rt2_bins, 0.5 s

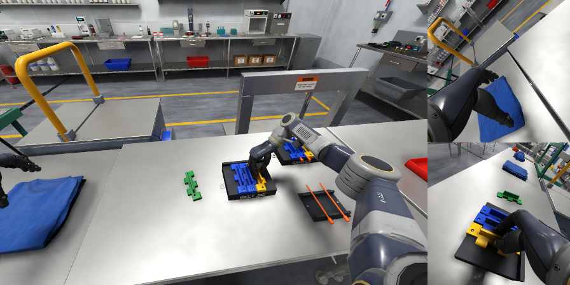R 546 -258 72, -26 5 -97, 3 100 5, 2, tips 14 38 124, 24 55 126, 6 55 125, -10 42 57, -21 41 52. L 469 487 231, 0 0 -100, -100 0 0, 96, tips 15 12 123, 21 -106 124, 4 -106 125, -13 -107 122, -28 -104 102. Base. Camera 118 -11 620, 76 -10 -64, -13 -99 0

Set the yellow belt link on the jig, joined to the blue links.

0 128 128 127 128 128 128 233 128 120 130 129 133 129 128 133 129 128 128 128 128 128 128 128 128 128 128 128 128 0 128 128 128 128 128 128 128 128 128 128 128 128 128 128 128 128 128 128
